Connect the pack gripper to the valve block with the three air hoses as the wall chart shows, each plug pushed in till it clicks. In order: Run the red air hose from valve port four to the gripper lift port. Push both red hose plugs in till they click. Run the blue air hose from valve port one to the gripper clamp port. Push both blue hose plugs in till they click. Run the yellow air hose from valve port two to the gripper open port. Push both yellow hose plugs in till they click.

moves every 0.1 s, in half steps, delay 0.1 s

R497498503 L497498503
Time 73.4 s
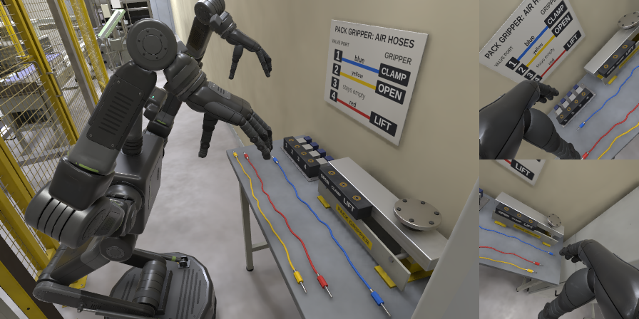C533 R493565362500600500600500501096t515488623i521606624m504606625r487607622l472604602e424575337 L505561474500600500400500499096t515512623i521394624m504394625r487393622l472396602e446564523

B500496503
B501486511
B503473521
B505461531
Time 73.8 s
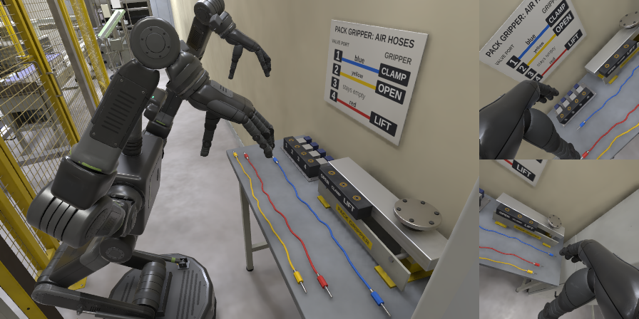C533 R495565363500600500600500503096t515488623i521606624m504606625r487607622l472604602e425575335 L505561475500600500400500496096t515512623i521394624m504394625r487393622l472396602e446564521

R501502487 L501498487 B506452537
B507445542
B507444543
B507446542
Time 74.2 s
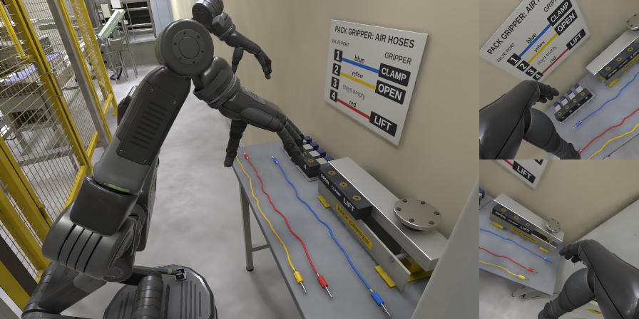C533 R508565353500600500599500514096t515488623i521606624m504606625r487607622l472604602e440575321 L505561466500600500401500486096t515512623i521394624m504394625r487393622l472396602e441564508

B506452538
B505460532
B503473522
B501486511
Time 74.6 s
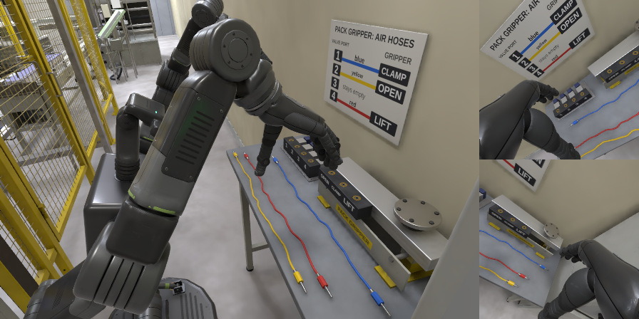C533 R520566348500600500597500525096t515488623i521606624m504606625r487607622l472604602e457574309 L506561460500600500403500475096t515512623i521394624m504394625r487393622l472396602e437564495

hold
hold
hold
hold
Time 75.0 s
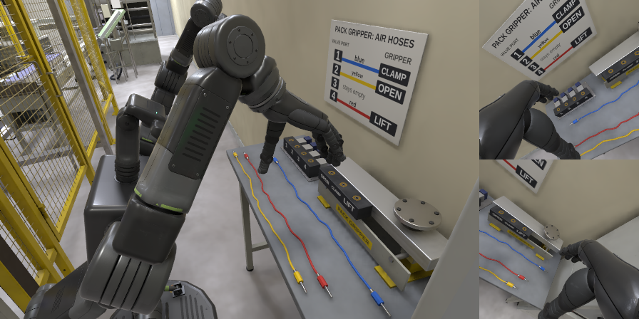C533 R520565349500600500597500526096t515488623i521606624m504606625r487607622l472604602e459574307 L505561461500600500403500474096t515512623i521394624m504394625r487393622l472396602e436564493

hold
hold
hold
hold
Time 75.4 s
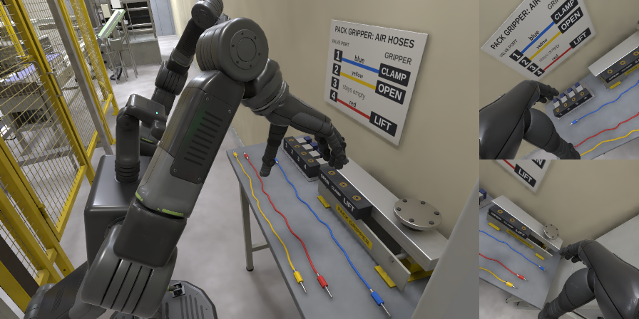C533 R521565348500600500597500526096t515488623i521606624m504606625r487607622l472604602e459575306 L505561459500600500403500474096t515512623i521394624m504394625r487393622l472396602e436564492

hold
hold
hold
Li499500500m500510500r500504501
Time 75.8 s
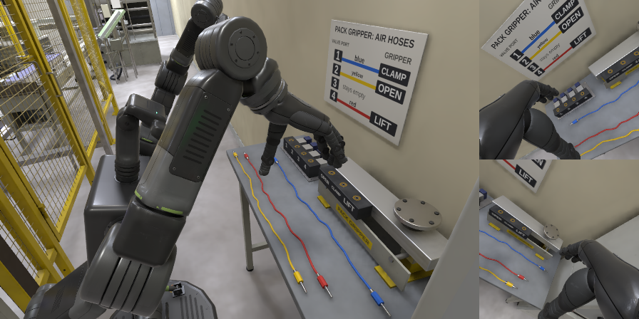C533 R521565348500600500597500526096t515488623i521606624m504606625r487607622l472604602e459575306 L505561460500600500403500474096t515512623i521394624m504394625r487393622l472396602e436564492

Li497500500m500534493r500524499l501512505
Li495500500m501555471r501558481l504543504
Li495500500m502550457r502560455l507563481
Lm502528461r503540449l506551456
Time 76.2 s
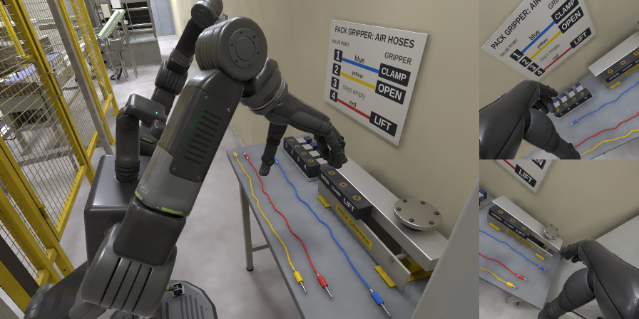C533 R521565348500600500597500526096t515488623i521606624m504606625r487607622l472604602e459575306 L505561460500600500403500474080t515512623i517395624m505440609r487436614l474423609e436564492

Ll503524456
Lm500502492l501502474
Lm500501494l500500494
Lr500499496l500499497
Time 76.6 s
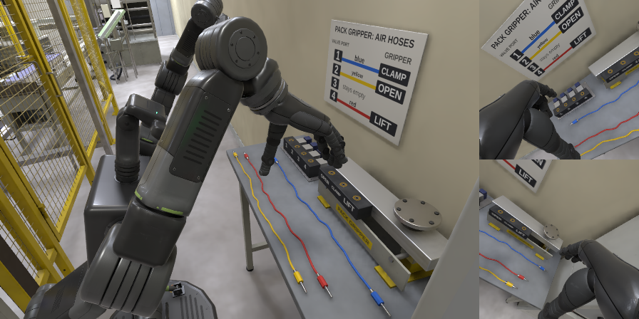C533 R521565348500600500597500526096t515488623i521606624m504606625r487607622l472604602e459575306 L505561460500600500403500474072t515512623i515395624m506456578r490461569l479461562e436564492

Lr500500498l500500498
Lr500500498
Ri498500500m500487500r500495501 Lr500500499
Ri496500500m500461491r500472499l501485506
Ri495500500m501443468r501440477l505454502
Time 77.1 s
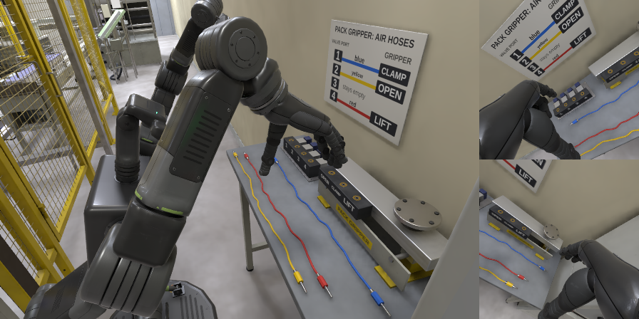C533 R521565348500600500597500526096t515488623i521606624m504604625r487606622l472604602e459575306 L505561460500600500403500474072t515512623i515395624m506457574r490460567l479461560e436564492

Rm502452453r502441452l507436478
Ri498500500m502476459r504464447l506451454
Rm501494478r502491466l504479458
Rl501499476
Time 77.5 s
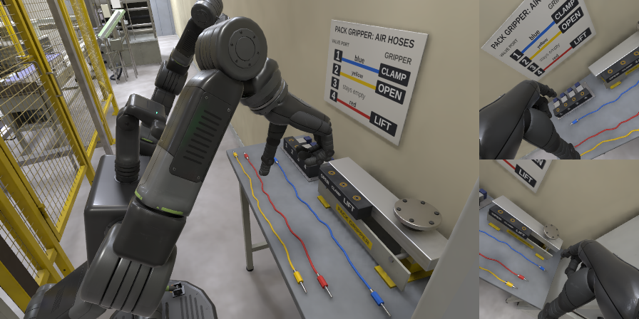C533 R521565348500600500597500526071t515488623i516604624m506544582r490540579l478540584e459575306 L505561460500600500403500474072t515512623i515395624m506457574r490460566l479461560e436564492

Rl501501495
Rr500500499l501500498
Rl501500498
Rl500500498
hold
Rl500501499
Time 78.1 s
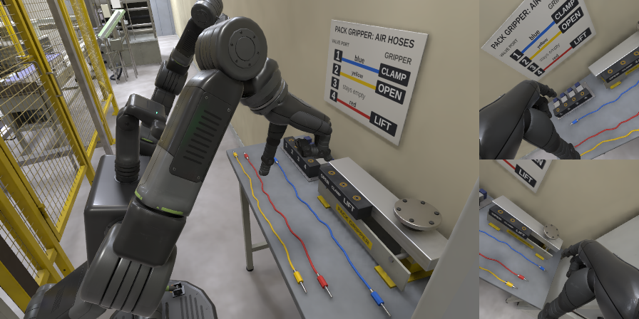C533 R521565348500600500597500526072t515488623i516605624m506544575r490540566l479539559e459575306 L505561460500600500403500474072t515512623i515395624m506457574r490460566l479461560e436564492

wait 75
R475536513t500501500i500499500 L493538523510500502500t500499500i500504501
R452574526t500506502i499494502 L490580546519500504500t500494502i500512502
R441596530t500511501i499489501 L489604559525500507500t500489501i500517501
R440594533t500515501i500485501 L488602558525500507500t500485501i500514501e485534566
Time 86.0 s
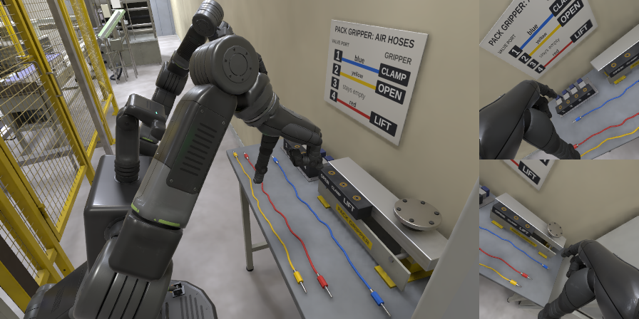C533 R517573350500600500597500526070t515489623i515604624m506544575r490540566l479539559e458579301 L504569464498600507403500474068t515511623i515399625m506457574r490460566l479461560e436567499

R441594530t500512500i500488500 L488600556524500509500t500488500i500511500e484532557
R440596529t500510500i500490500 L488600556524500509500t500490500i500512500e486534552
R441596530t500511500i500488500 L490602557525500507500t500489500i500511500e491536550
R447588528t500513500i500488500 L491596554523500507500t500488500i500512500e493536543
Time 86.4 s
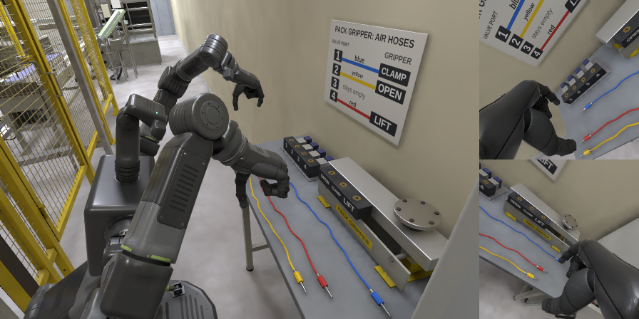C533 R505593357500600500597500525046t515505625i515588625m506544575r490540566l479539559e455589292 L502590476493597524403500474044t515495625i515417626m506457574r490460566l479461560e433574512

R465554520t500511500i500489500 L491560535515500504500t500490500i500512500
Rt500509500i500488500 L495524513t500491500i500506500
Rt500509500i500495500 Lt500491500i500506500
R497498499t500509500i500494500 Lt500490500
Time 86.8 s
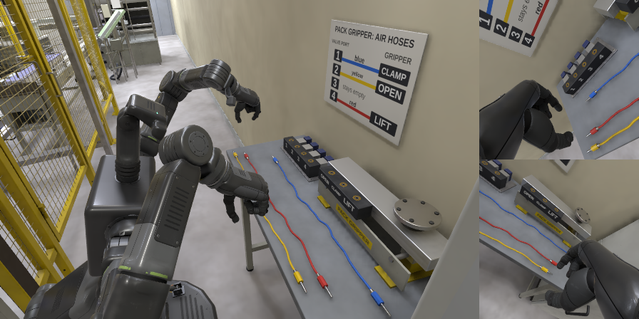C533 R498605361500600500597500525026t515518625i515573626m506544575r490540566l479539559e454595288 L501603484491593535403500474024t515483625i515431626m506457574r490460566l479461560e432579518

Rt500504499i500493499m500500499r500500499 Lt500491498i501514497m500500499r500500499l500500499
Rt501517495i503477494m500500497r500500498l500500498 Lt500499500i500501500m500499500r500499500l501500500
Rt500503499i500496499m500500499r500500499l500500501 Lt500499500
R496494502t501515496i502488496m500500499r500501498l500500499 L496496502m500500501r500500501
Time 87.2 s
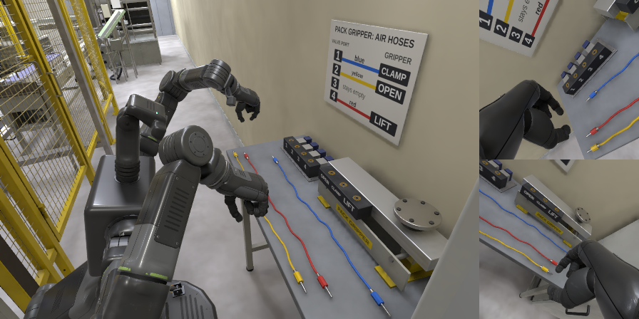C533 R498605361500600500597500526010t515528624i516562624m506544574r490540566l479539559e454595288 L502603484491593535403500474010t515473624i516440624m506457573r490460566l479461559e432579518

Rt499493502i498512503m500500502r500500501l500500501
Rr500500501
L496496502
Rt500496501
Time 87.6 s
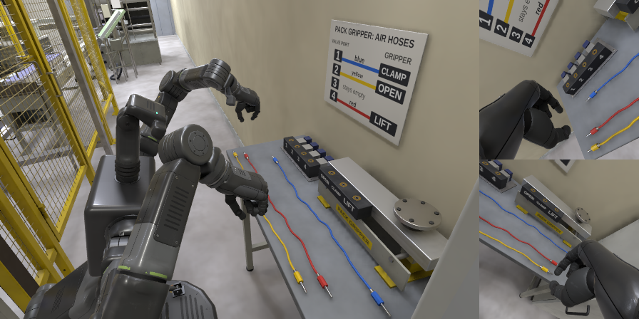C533 R498605361500600500597500526007t515531623i516563625m506544574r490540565l478539559e454595288 L501603484491593535403500474013t515473624i516434626m506456575r490460567l479461560e432579518

hold
hold
R497498499
R498498495500502500500
R500498489502504499500
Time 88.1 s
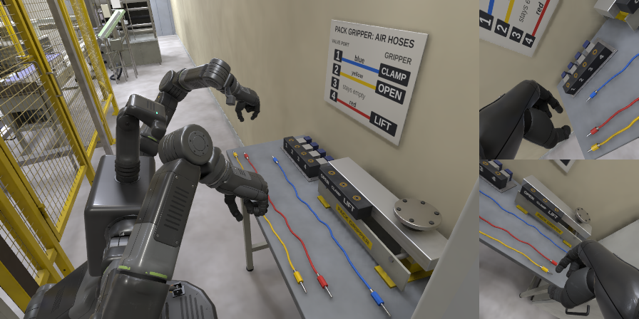C533 R498605361500600500597500526013t515527624i515566625m506544575r490540566l478539559e454595288 L501603484491593535403500474013t515473624i516434626m506457575r490460567l479461560e432579518

R501498482502506499500
R503500477502508499500e486508489
R503500472502510499500e481508487
R504502470504510498500e478512486
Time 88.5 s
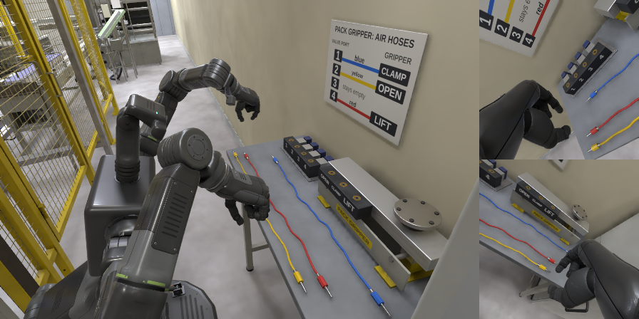C533 R499605357500600501598500522013t515527624i515566625m506544575r490540566l478539559e453597287 L501603484491593535403500474013t515473624i516434626m506457575r490460567l479461560e432579518

R504504465504512498500e480520485
R505504463504512498500e480522485
R505506461504512500500e482526484
R504510459504512500500e481528482
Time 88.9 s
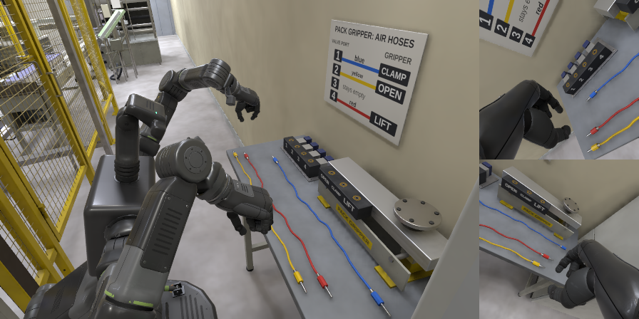C533 R500606350501600504599498514013t515527624i515566625m506544575r490540566l478539559e449600283 L501603484491593535403500474013t515473624i516434626m506457575r490460567l479461560e432579518

R504514459507512501500e481532482
R504516459507512501500e484536483
R505520463508510503500e489542485
R507522466508508503500e493542488
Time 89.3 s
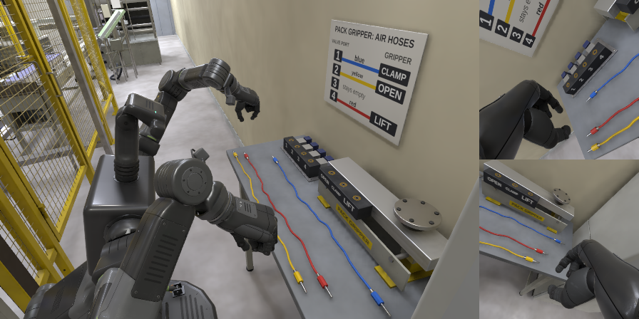C533 R501609342501600509600499506013t515527624i515566625m506544575r490540566l478539559e445607280 L501603484491593535403500474013t515473624i516434626m506457575r490460567l479461560e432578518

R509524472508506503500e498542490
R507526477508506503500e503544492
R509528485508504503500e508544494 L496498502
R512530493506500504500e517542499
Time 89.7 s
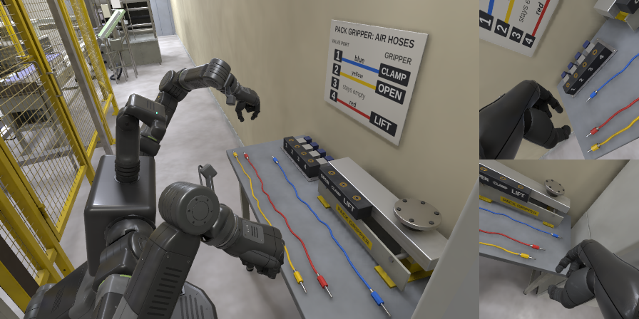C533 R503615336499599516600501501013t515527624i515566625m506544575r490540566l478539559e444616278 L501603484491593535403500474013t515473624i516434626m506457575r490460567l479461560e432579518

R513528501504498505500e520538500
R514528507504496505500e528534503
R515524515503494503500e527534506
R514522522501492502500e535528511 Le499496498
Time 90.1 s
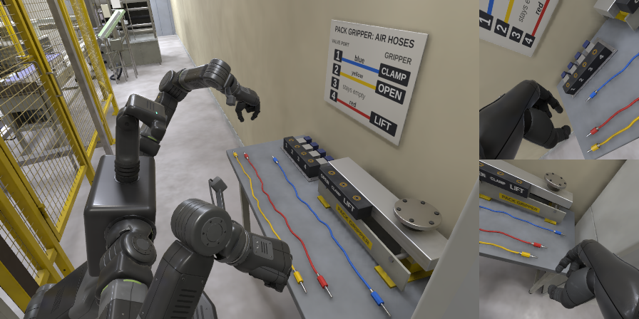C533 R507622335495598520600504502013t515527624i515566625m506544575r490540566l478539559e450626278 L501603484491593535403500474013t515473624i516434626m506457575r490460567l479461560e432579518

R515520528498490501500e542524512
R516514537496488500500e546516515
R516512541494488501500e547508518
R512506541493488499500e544500520
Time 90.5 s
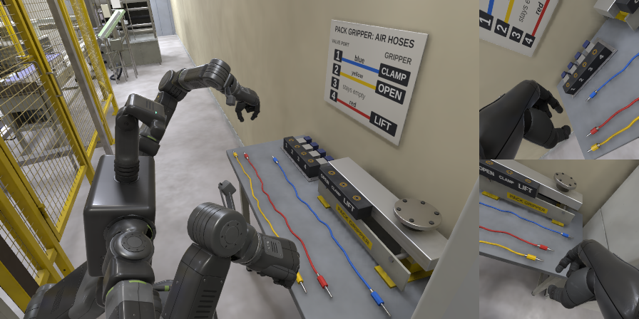C533 R510626341493598518599505509013t515527624i515566625m506544575r490540566l478539559e459630281 L501603484491593535403500474013t515473624i516434626m506457575r490460567l479461560e431579518

R510502542490488498500e541496519
R510498542489488496500e540488522
R509496540487488495500e538482522
R508496538485490496500e536480521
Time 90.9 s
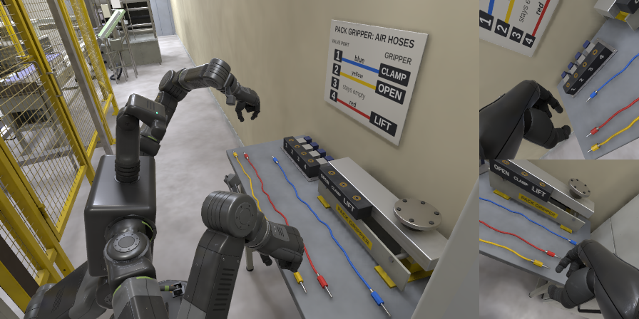C533 R513627348493599512598505517013t515527624i515566625m506544575r490540566l478539559e465628284 L501602484491593535403500474013t515473624i516434626m506457575r490460567l479461560e431578518

R505492537484492494500e532470523
R504488533484492494500e527466521
R501488528483492492500e524470520
R502488525483494492500e521470517
